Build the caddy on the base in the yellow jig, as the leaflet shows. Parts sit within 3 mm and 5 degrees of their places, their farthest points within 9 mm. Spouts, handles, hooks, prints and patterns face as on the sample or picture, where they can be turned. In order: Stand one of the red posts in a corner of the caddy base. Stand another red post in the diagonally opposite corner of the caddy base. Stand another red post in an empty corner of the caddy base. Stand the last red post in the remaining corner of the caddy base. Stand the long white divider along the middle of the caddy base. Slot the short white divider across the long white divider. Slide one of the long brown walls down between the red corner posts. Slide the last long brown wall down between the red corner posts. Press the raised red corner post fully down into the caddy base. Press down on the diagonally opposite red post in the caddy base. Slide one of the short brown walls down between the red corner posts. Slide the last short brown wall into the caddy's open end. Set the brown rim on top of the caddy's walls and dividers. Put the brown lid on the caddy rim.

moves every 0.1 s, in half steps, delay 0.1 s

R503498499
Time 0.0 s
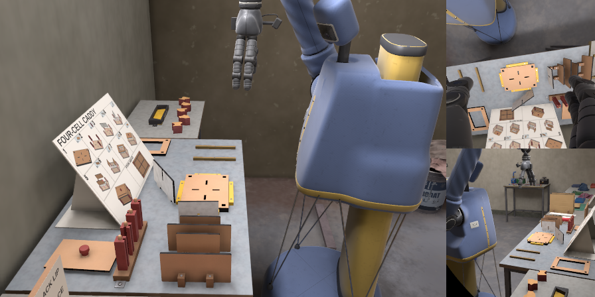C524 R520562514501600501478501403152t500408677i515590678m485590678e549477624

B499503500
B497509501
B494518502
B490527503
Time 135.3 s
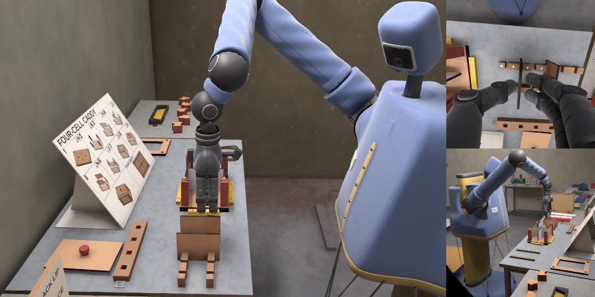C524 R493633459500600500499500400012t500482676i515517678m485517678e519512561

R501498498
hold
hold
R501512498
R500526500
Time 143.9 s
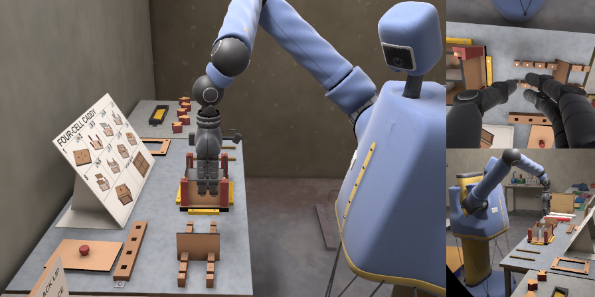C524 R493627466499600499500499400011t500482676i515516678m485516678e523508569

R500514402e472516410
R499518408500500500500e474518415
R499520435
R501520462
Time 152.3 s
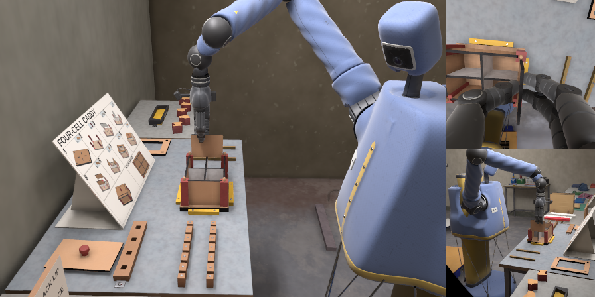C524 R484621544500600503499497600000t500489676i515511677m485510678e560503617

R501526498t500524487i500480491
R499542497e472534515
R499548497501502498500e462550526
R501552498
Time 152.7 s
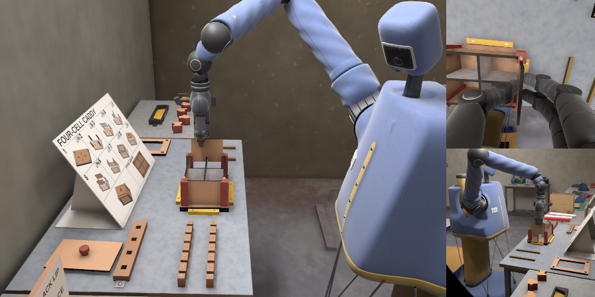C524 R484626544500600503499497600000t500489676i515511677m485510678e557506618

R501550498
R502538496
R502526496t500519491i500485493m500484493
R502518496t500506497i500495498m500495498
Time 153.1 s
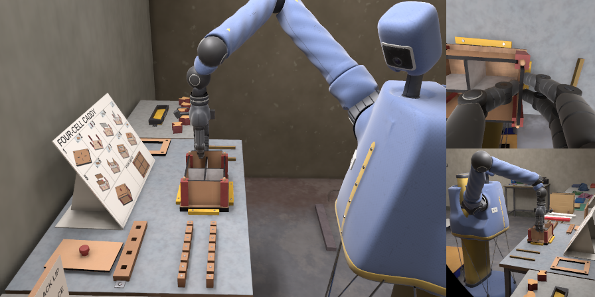C524 R483637544502600503500497600000t500489676i515511678m485510678e550514621

R504514497t500499500i500501500m500501500
Rt500498500i500502500m500502500
R501498498t500497500i500503500m500503500
Rt500496500i500504500m500504500
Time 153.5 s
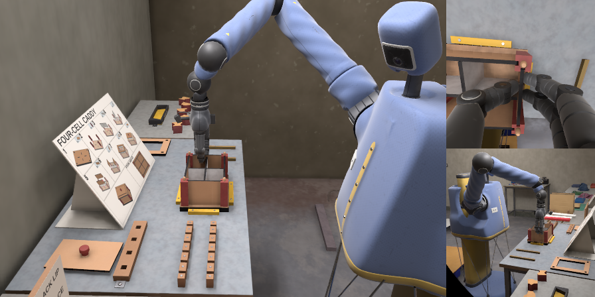C524 R484640544501600503499497600003t500487676i515512678m485512678e549515621

Rt500492500i500507500m500508500
Rt500494500m500506500
hold
R503494499
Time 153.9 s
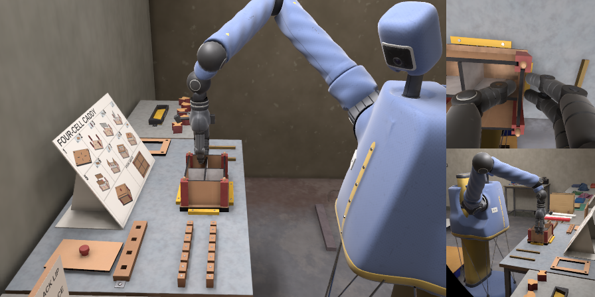C524 R483640544501600503499497600016t500480676i515518678m485518678e549515621

R500478500500502500500
R496458503500508500500t500495500i500505500m500505500
R484440519500524500500t500487500i500513500m500513500e526484506
R470434537500542500500t500479500i500521500m500521500e526486511
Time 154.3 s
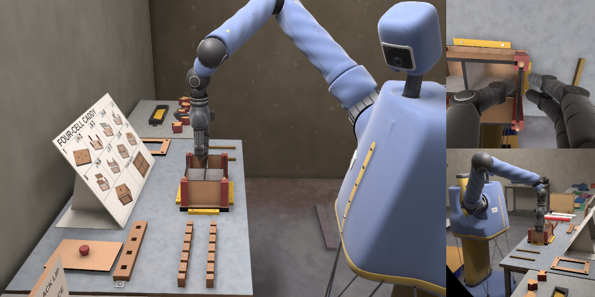C524 R483636544501600503502497600019t500478676i515521678m485520678e550514621

R462448548500556500500t500475500i500526500m500526500e517498515
R459470551500560500500t500473500i500528500m500528500e505510516
R456486552500562500500t500472500i500528500m500528500e499518515
R457492550500562500500t500475500i500528500m500528500e495520515
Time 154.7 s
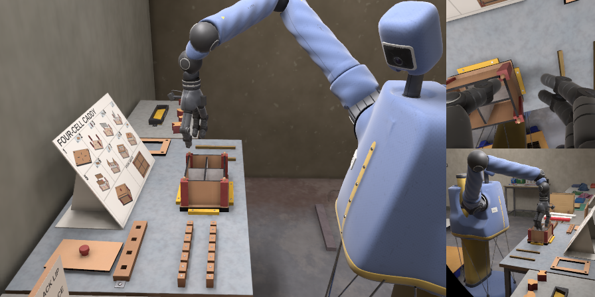C524 R475626554502600501538498592072t500452677i515547678m485546678e555513624

R459496551502562501500t500472500i500526500m500528500
R459498551502560501500t500475501i500526500m500527500
R459502551502560501500t500481500m500518499
R459504551502562501500t500491500i500510499m500509499
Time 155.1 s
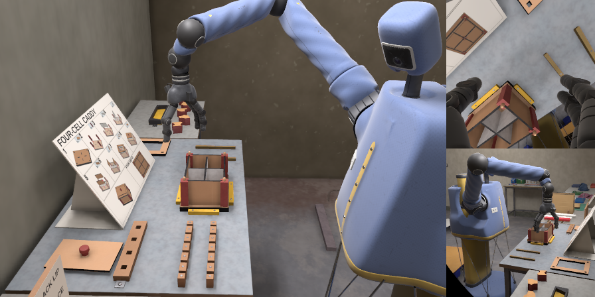C524 R466625565503600500575498566140t500418677i515580679m485582679e553517627

R459504551501560503500t500496499e488522510
R459502551501560503500
R459502551502560501500
R458504553502562501500
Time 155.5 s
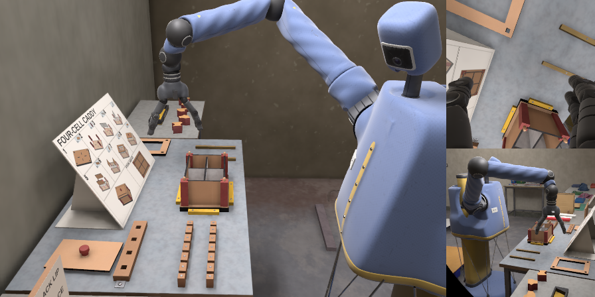C524 R456626576502600499597498526152t500408677i515590678m485590678e551522629

R458504553502562501500
R460504552502560501500e483522503
R459502551502560501500e485504490
R460502549504560502500e484496483
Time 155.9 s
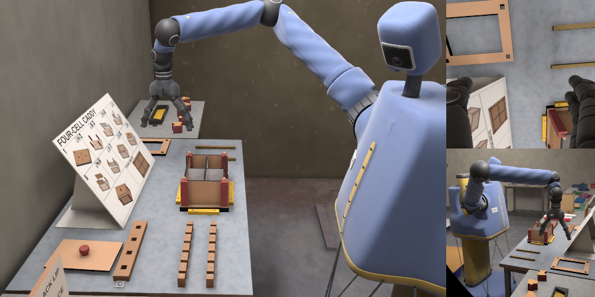C524 R447627588502600498598498480152t500407676i515590678m485590678e548527630

R457500550504560502500e479508487
R459502551502560501500e474522494
R458506553502562501500e472530497
R459506551502562501500e470532496
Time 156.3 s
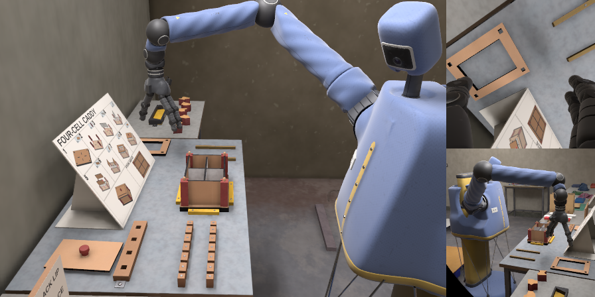C524 R437629599501600499579498439152t500407676i515590678m485590678e543528627

R459508546502560501500e466532492
R458510544504560502500e465534489
R459520537504562502500e459540488
R458532530502560501500e457544487
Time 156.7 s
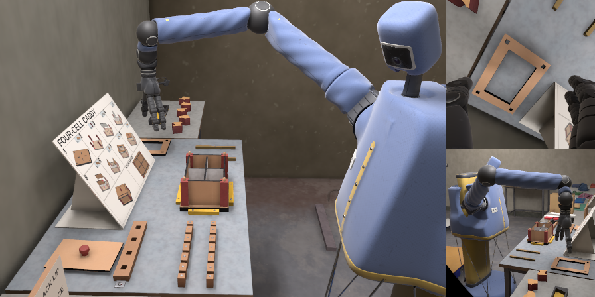C524 R428631610500600499544499410152t500407676i515590678m485590678e537533626

R459552515502554501500
R466568496502548501500
R479562483502530501500
R493544479
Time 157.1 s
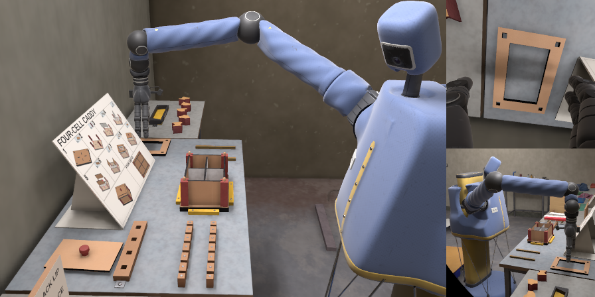C524 R419642614501600499504499400152t500407676i515590678m485590678e529543624

R500518482
R504502493501500503500
R502496496
hold
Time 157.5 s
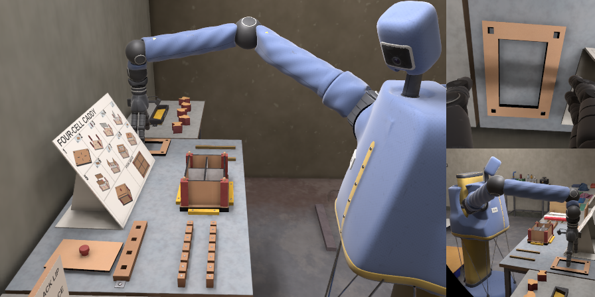C524 R418648611500600500499500400152t500407676i515590678m485590678e527547624

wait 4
R503496499
hold
hold
hold
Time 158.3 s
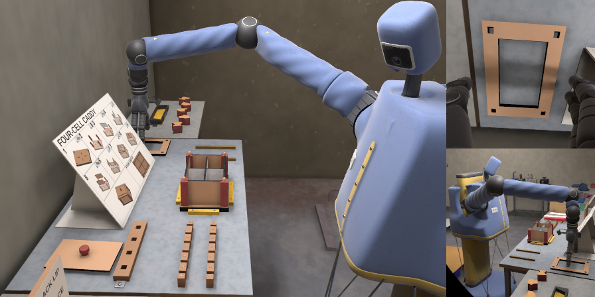C524 R418649611500600500499500400152t500407676i515590678m485590678e527547625

hold
R501510498
R501524498
R501536498
R501538498
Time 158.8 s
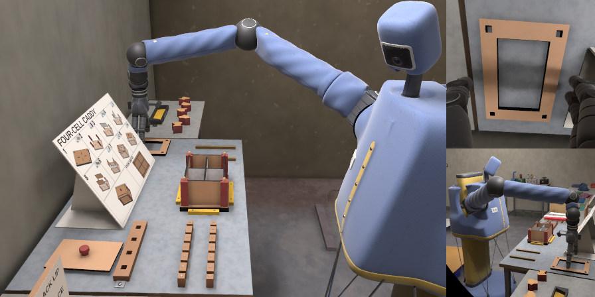C524 R418652611500600500499500400152t500407676i515590678m485590678e527548625

R502534496e489522499
R502524496
R502510496
hold
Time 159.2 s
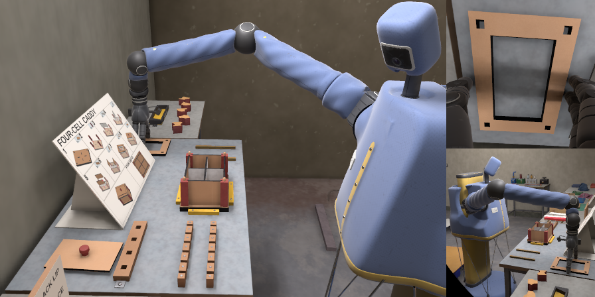C524 R418659611500600500499500400152t500407676i515590678m485590678e526552626

hold
Rt500505500i500495500m500496500
R503498499t500506500m500495500
Ri500495500
Rt500504500i500501500m500496500
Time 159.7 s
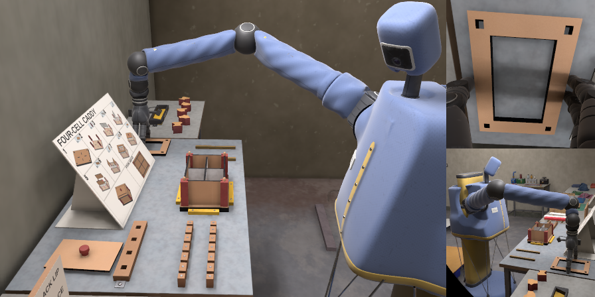C524 R418660611500600500499500400151t500412677i515586678m485586678e526552626

Rt500505502i500495501m500496501
Rt500516505i500486504m500487504
Rt500528507i500476506m500478506
Rt500531506i500475505m500476505
Rt500532505i500475505m500476505
